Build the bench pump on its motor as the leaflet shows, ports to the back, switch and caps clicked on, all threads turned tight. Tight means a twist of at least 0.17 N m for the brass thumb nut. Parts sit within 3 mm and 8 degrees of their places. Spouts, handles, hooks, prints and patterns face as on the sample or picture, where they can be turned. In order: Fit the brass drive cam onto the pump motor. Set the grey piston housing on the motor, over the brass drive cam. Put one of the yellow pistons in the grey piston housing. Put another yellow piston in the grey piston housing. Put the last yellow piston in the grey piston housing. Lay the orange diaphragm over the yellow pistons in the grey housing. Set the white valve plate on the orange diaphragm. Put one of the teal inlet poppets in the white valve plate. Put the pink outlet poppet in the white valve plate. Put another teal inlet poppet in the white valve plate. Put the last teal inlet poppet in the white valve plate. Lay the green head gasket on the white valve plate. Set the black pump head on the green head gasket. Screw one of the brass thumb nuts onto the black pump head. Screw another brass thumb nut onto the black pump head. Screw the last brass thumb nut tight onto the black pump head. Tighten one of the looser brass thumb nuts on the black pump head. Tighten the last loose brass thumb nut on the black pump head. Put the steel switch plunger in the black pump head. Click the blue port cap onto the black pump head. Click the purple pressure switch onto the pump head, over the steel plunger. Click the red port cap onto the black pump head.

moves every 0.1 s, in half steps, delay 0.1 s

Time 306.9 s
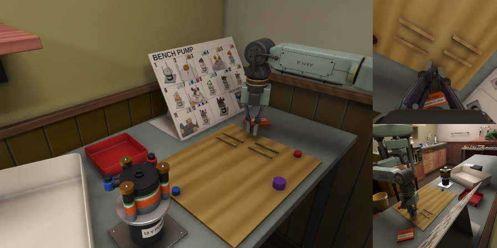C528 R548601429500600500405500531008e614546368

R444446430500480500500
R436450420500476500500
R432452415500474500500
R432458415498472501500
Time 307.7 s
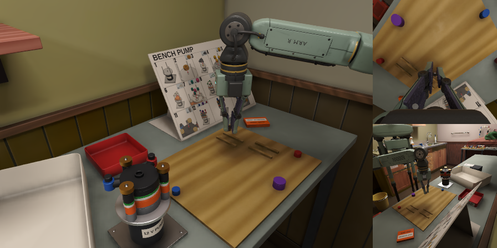C528 R522582397500600501400500495008e606534369

R432464415498466501500
R429468414498466501500
R429468414500466500500
R431468413500468500500
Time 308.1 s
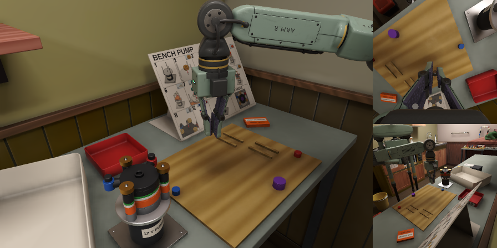C528 R508575379500600500404500472008e595528371

R430468412498468501500
R431470413498470501500
R429474414498472501500
R429476414500474500500
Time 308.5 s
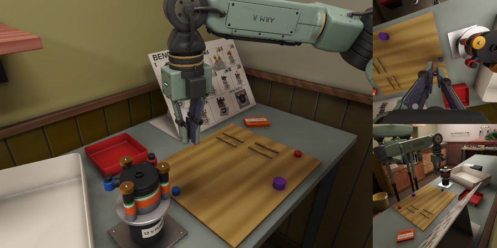C528 R494568361500600500413500451008e580523371

R428478412500476500500e412486494
R436484420498480501500
R444490430498484501500
R461500452
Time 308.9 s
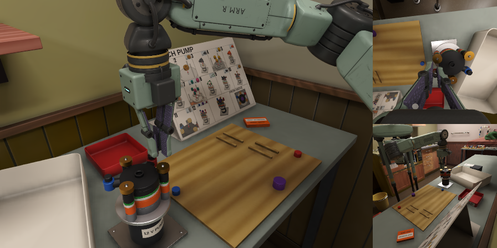C528 R480564344500600500422500438008e563520369

R478506473500496500500
R490508489
R496504497
R499502498
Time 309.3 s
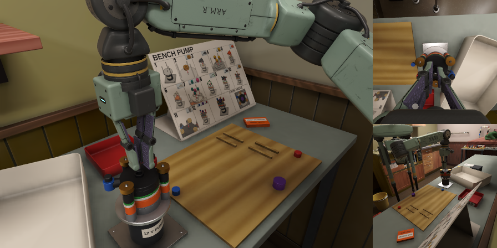C528 R476565339501600500424501435008e559520368

hold
hold
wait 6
R500506500
R501512502
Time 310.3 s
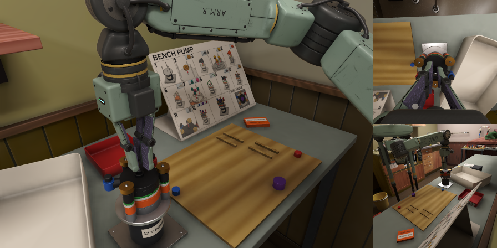C528 R476565339500600500424500435008e559520368

R501518502
R500518500
R500516500
R500512500
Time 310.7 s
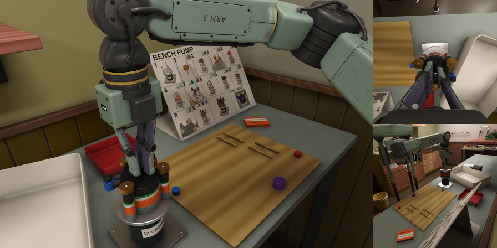C528 R476569339500600500424500435008e560522369

hold
R500502500
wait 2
R500502500500498500505
hold
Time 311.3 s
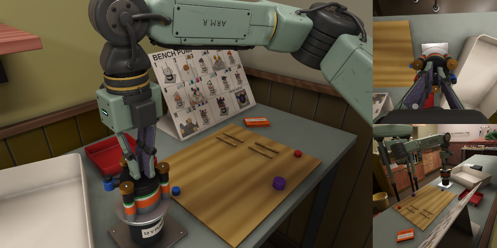C528 R476570339500600500424500435008e560522369

hold
hold
hold
hold
R500492500
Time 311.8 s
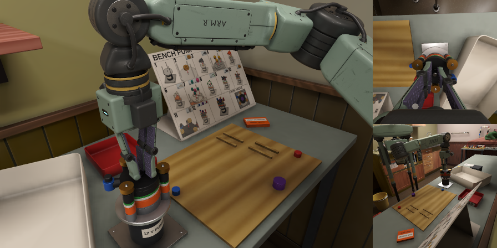C528 R476570339500600500424500435013e560522369

R501478502
R504460507500498500500
R510448520500494500517
R522454545500488500500
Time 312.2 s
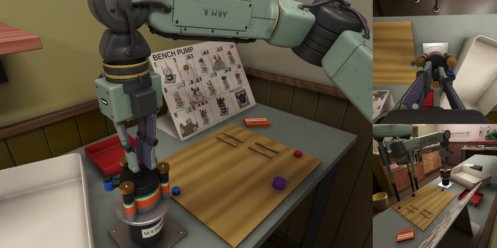C528 R477563340500600500425500433014e561519368

R532472571500482500500
R540498587500478500500
R542518591500476500500e551538518
R539540585500478500500e551544518
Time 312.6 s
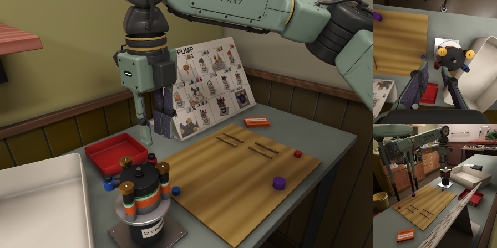C528 R484561357500600500436500423030e571523371

R533560573500480500500e551522509
R521576548500486500500e538514506
R511586522502492499500
R503596505
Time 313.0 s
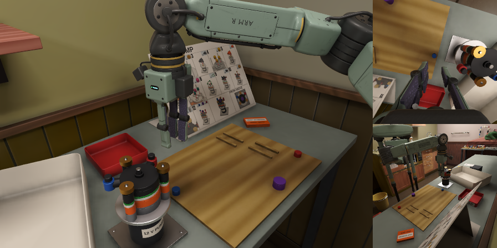C528 R489575367500600500444500417031e578529373

R500604500
R500594500
R500578500
R500554500
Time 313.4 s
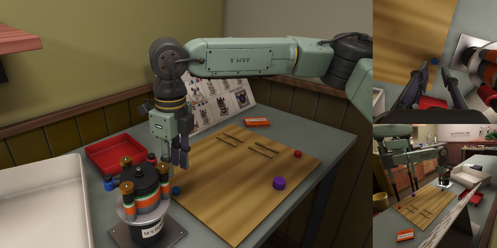C528 R489594367500600500445500417031e579537375

R500534500
R500516500
R500506500
hold
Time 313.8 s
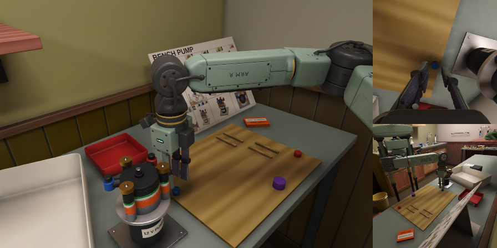C528 R489599367500600500445500417030e579540375

hold
R500500500
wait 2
R500506500
R500514500500498500500
R499528498
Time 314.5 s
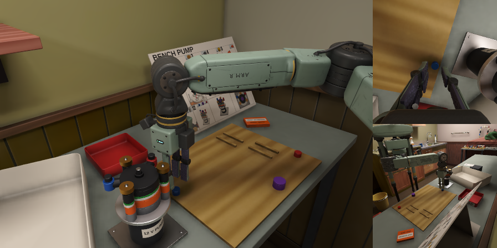C528 R489601367500600500445500417031e579540375

R499534498
R499530498
R500520500500500500480
R500510500
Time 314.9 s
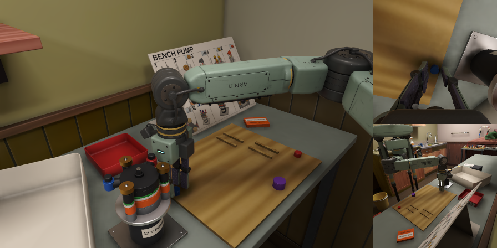C528 R489606367500600500445500416030e579543376

hold
hold
hold
R500490500
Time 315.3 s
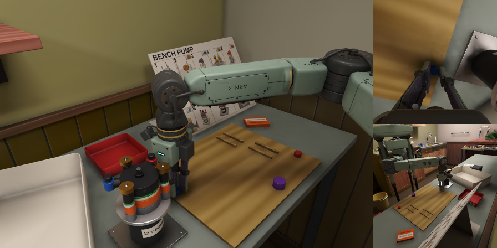C528 R489607367500600500445500416019e579543376

R500474500
R500448500
R500426500
R500404500
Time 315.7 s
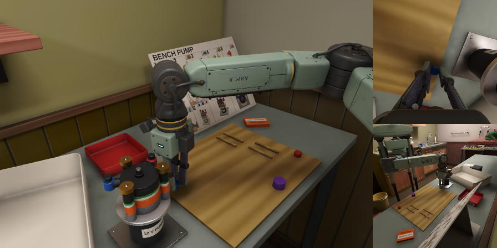C528 R489598367500600500445500416018e579538375

R500394500e496454491
R500402500500496500500e496462491
R499412498500490500500
R490416489499476498500
